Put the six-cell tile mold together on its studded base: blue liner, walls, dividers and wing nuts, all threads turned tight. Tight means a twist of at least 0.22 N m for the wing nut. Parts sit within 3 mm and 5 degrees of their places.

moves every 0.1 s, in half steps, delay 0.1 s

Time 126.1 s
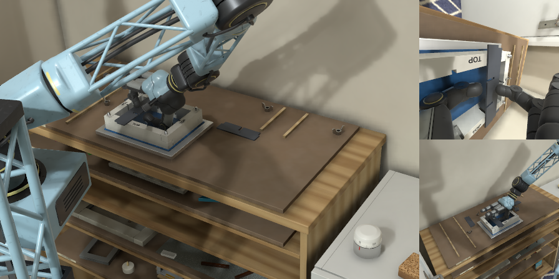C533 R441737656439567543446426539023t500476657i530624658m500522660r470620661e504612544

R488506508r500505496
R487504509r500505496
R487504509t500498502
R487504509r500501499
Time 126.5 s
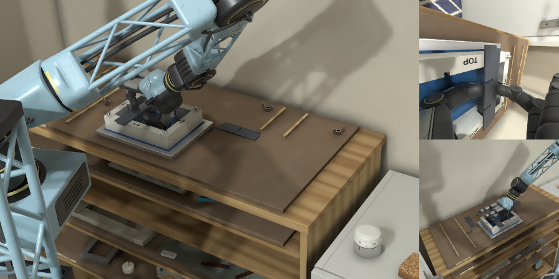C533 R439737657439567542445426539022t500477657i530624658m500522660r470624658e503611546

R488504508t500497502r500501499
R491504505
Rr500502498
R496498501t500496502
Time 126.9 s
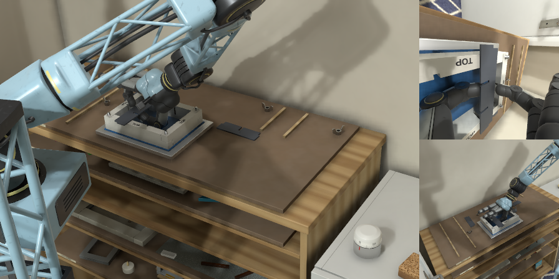C533 R437737658440568542445426539022t500477657i530624658m500522660r470623658e502611548

R496490501
R497484500
R500482500t500499500
R500488500t500501499
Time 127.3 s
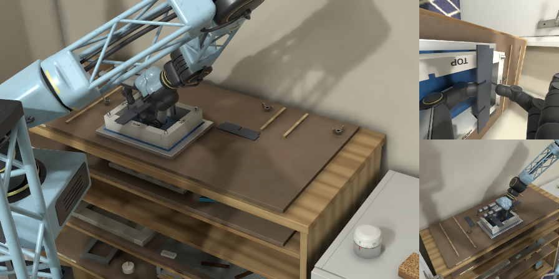C533 R436735658439567542445426539025t500473659i530624658m500522660r470623659e502611547

Rt500502499
hold
Rt500504499m500497500r500502498
Rt500505499m500495500
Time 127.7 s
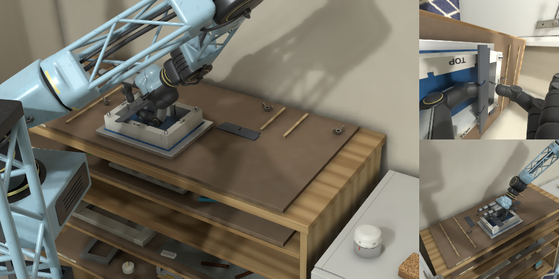C533 R436734658439567543446425539024t500475658i530624658m500522660r470623659e502610547

Rt500505500
Rt500504500m500495500
Rt500503500m500495500
Rt500504500m500495500
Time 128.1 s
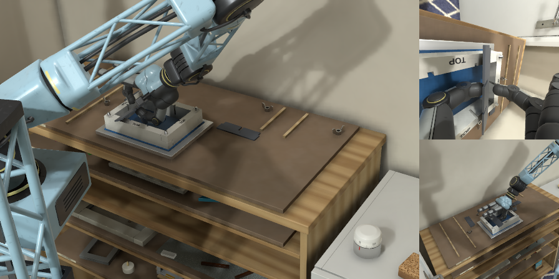C533 R436734658439567543446425539013t500479658i530624658m500516660r470622660e502610547

Rt500504500m500495500
Rt500504499m500495500
Rt500505499m500495500
Rm500496500
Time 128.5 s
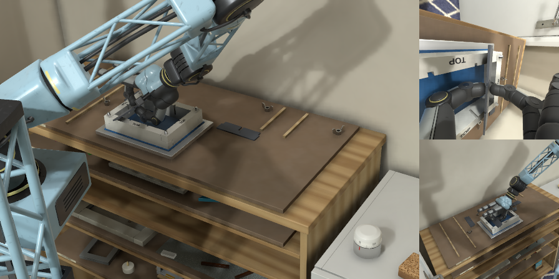C533 R436734658439567543446425539004t500483658i530624658m500510660r470622660e502610547

Rt500501499m500497499
Rt500506496i500498502m500488493r500499500
Rt500511492i500494505m500480486r500496503
Rt500514491i500491508m500477483r500493505
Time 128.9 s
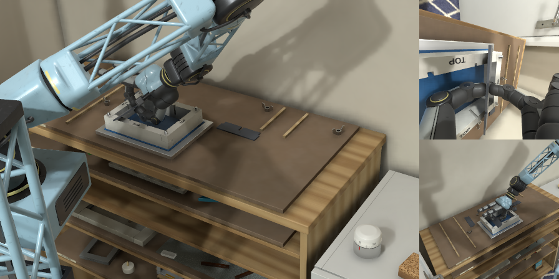C533 R436733658439567543446425539000t500485657i530623659m500508660r470619662e502610547

Rt500514492i500491507m500477484r500494504
Rt500513493i500492506r500496503
Ri500494504
Ri500498502r500501499
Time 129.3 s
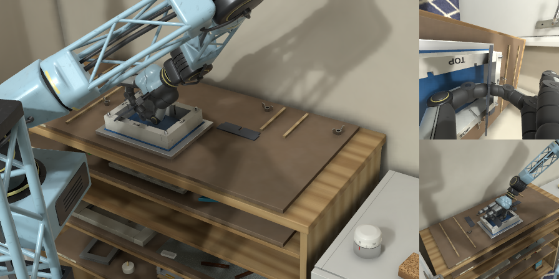C533 R436733658439567543446425539000t500487656i530610669m500508659r470607671e502610547

hold
R500484500
R500446500i500499500
R504424499494504500500i500497502r500504497
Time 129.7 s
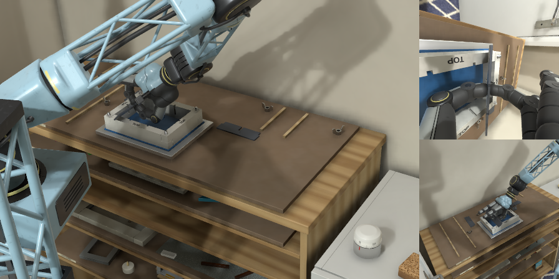C533 R437731659439567543446425539000t500487656i530608670m500508659r470604673e502609546

R513432494486512499500i500495503
R516456494475522498500
R514478495463532498500e426408534
R510490496456540496500e409408551
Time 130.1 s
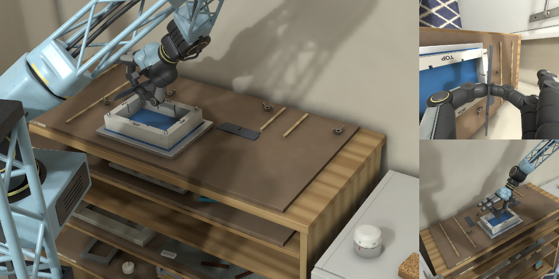C533 R440719657444573540451432554000t500487656i530603673m500508659r470602674e493592545

R510494496455544494500e396410560
R512494495459546493500e389414561
R514494495464544492500e393428557
R516496494465544491500e408446547
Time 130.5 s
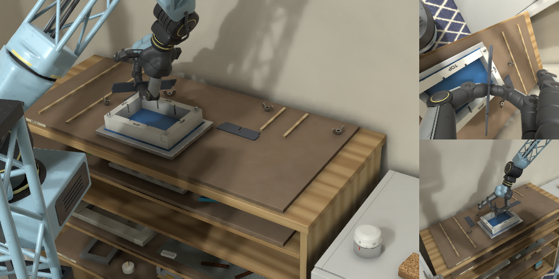C533 R442718656458585532472454585000t500487656i530603673m500508659r470602674e473574556

R516498494468544488500e421460538
R514500495470546487500e430468533
R512500495472546487500e433474533
R513500497475546487500e436478533
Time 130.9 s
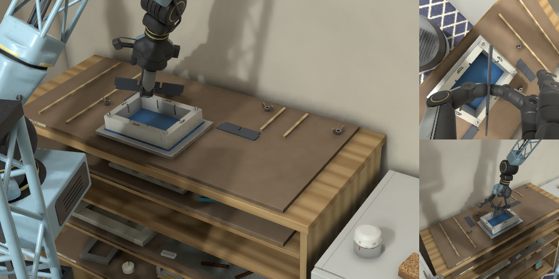C533 R446718655474594523501476597000t500487656i530603673m500508659r470602674e456565564

R512502495477546486500e440482532
R510502496478546484500e443486532
R509502498480546483500e446490532
R509504498484546482500t500512493i500499501m500476483r500506496e450492531
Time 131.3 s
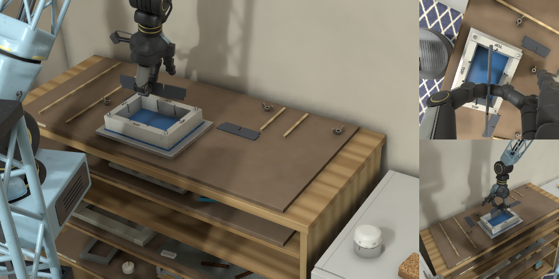C533 R448718654489598514532490594000t500487656i530603673m500508659r470602674e444561570

R512508495486546481500e457498530
R512524495488536484500i500499500e475508535
R512554495494518490500i500503498
R512562495i500503498
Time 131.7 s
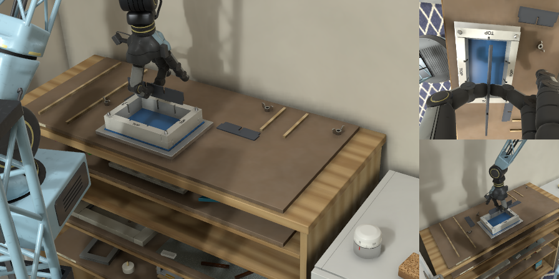C533 R451721653503600506557493582000t500487656i530601674m500508659r470603674e437561576

R506538498500500500500t500512494i500499500
hold
R499498499
Ri500496502
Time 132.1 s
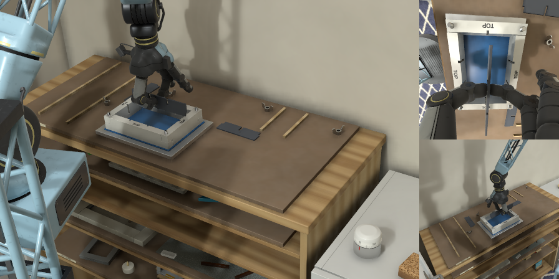C533 R452728652503600506558493581000t500487657i530601674m500507659r470603673e438565582

R494504502
R485508508
R477510513500498503500
R475512514i500498501
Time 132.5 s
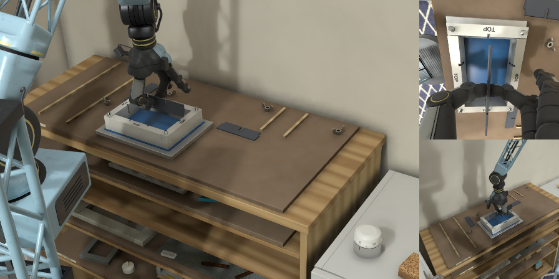C533 R450729653503600506558494582000t500487657i530598675m500507659r470603673e437566583

R480512510500498503500
R488514505
R496512501
R500508500
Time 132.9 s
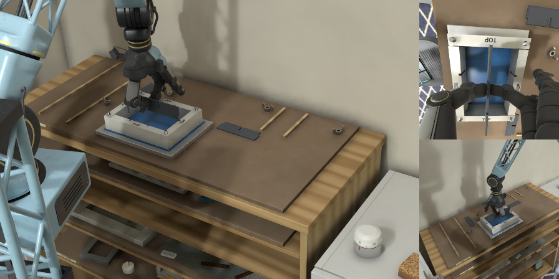C533 R446732655501600506557495582000t500487657i530597676m500507659r470603673e437568585

R500504500
R499502501
R499502499
R500502497
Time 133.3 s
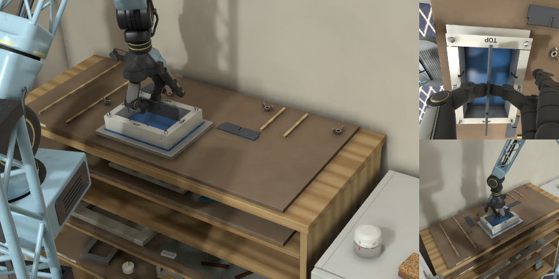C533 R446733656501600506557495582000t500487657i530597676m500507659r470603673e438568586

R501502499
hold
R501504501
R500508500
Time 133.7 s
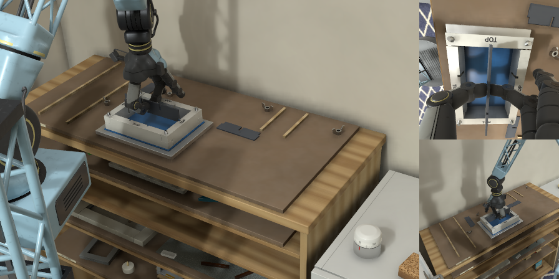C533 R446733655501600506557495582000t500487657i530597676m500507659r470603673e438569586

R500510500
R500510500
R501506499
R503504497
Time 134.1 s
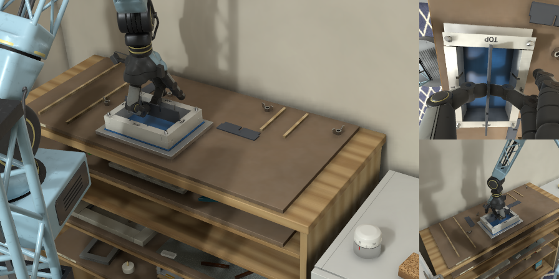C533 R446735655501600506557495582000t500487657i530597676m500507659r470603673e438570588

hold
R501502501
R500502503
R494502502
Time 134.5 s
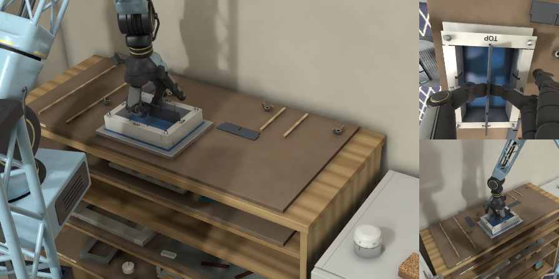C533 R447736656501600506557495582000t500487657i530597676m500507659r470603673e438570588

Ri500499500m500476482
R496500498
R500502494
R503502495i500499500
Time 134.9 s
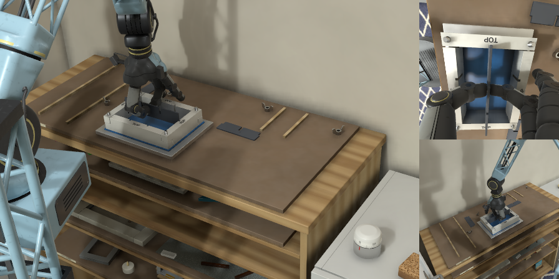C533 R446736656501600506557495582000t500487657i530596676m500507659r470603673e438570588

R506502495
R504502499
R503502500
R499502501
